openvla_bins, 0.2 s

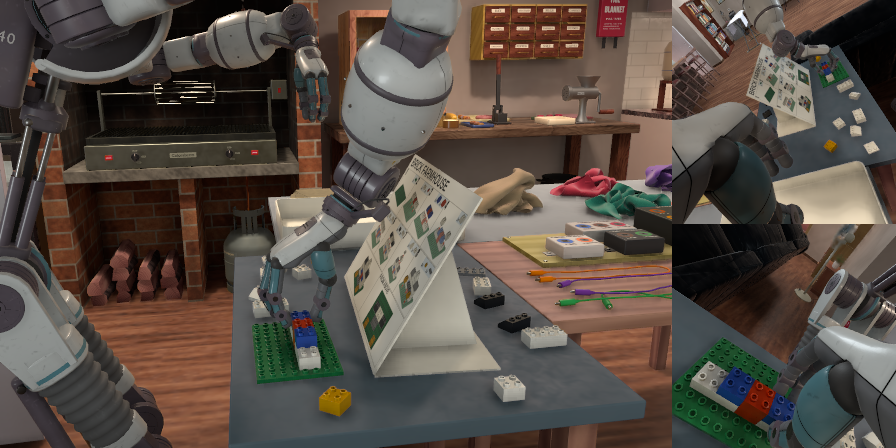R -59 147 983, 0 97 25, -98 5 -18, 29, tips 21 33 153, 34 82 154, 9 82 154. L -63 -283 1519, 1 96 26, -43 -23 87, 46, tips 21 -25 153, 33 -91 155, 9 -91 154. Base. Camera 1224, -2 -97 -26

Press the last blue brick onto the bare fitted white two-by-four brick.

128 128 128 128 128 128 62 128 127 127 128 129 128 127 129 128 128 128 128 128 128 128 99 128 128 128 128 128 128 128 128 128 128 128 128
